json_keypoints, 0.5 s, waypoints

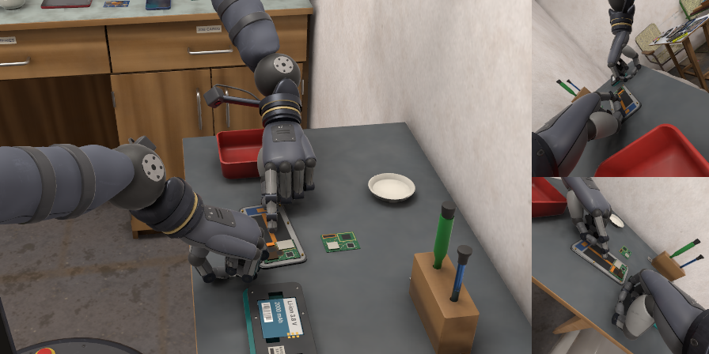R 418 -196 877, 4 2 -100, 95 32 4, 0, tips 18 35 106, 19 55 108, 6 45 63, -10 43 56, -22 42 51. L 466 -39 868, 5 -35 -93, -14 92 -36, 0, tips 32 -78 95, 29 -110 121, 5 -41 64, -10 -38 59, -22 -37 55. Base. Camera 509 -868 1489, -6 83 -56, 100 7 -1
{"right": {"points": [413.9, -198.1, 997.0, 408.9, -199.5, 876.7, 427.9, -193.0, 877.5], "thumb": [18.0, 34.8, 105.8], "index": [18.8, 54.9, 107.9], "middle": [6.3, 44.7, 62.7], "ring": [-10.1, 42.9, 55.8], "little": [-22.2, 42.2, 50.5]}, "left": {"points": [459.9, 3.3, 980.3, 465.0, -30.0, 864.7, 467.9, -48.4, 871.8], "thumb": [32.5, -78.0, 94.5], "index": [28.8, -109.5, 121.4], "middle": [5.2, -40.5, 63.8], "ring": [-9.8, -37.7, 58.8], "little": [-22.1, -37.3, 54.9]}, "base": [0.0, 0.0, 0.000]}

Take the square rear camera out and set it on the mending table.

{"right": {"points": [414.6, -198.2, 996.0, 405.1, -201.1, 875.5, 432.9, -191.6, 876.7], "thumb": [18.0, 28.9, 105.7], "index": [17.9, 63.7, 107.9], "middle": [6.3, 43.2, 68.7], "ring": [-10.1, 41.4, 59.8], "little": [-21.7, 40.7, 53.5]}, "left": {"points": [459.8, 2.9, 976.6, 464.9, -28.4, 860.4, 467.8, -47.0, 867.2], "thumb": [32.4, -77.9, 94.5], "index": [27.7, -101.4, 124.6], "middle": [5.2, -40.5, 63.7], "ring": [-9.9, -37.7, 59.6], "little": [-22.0, -37.4, 54.9]}, "base": [0.2, -0.1, 0.000]}
